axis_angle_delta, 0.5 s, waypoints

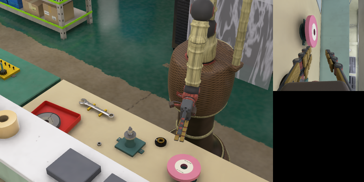R 567 261 105, 89 41 -21, 19 9 98, 42. Camera 1714 1014 1431, -59 -52 -62, -67 74 0

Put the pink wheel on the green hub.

position: 0.1 5.2 -4.4; rotation: 0.42 -0.78 0.47 10.4
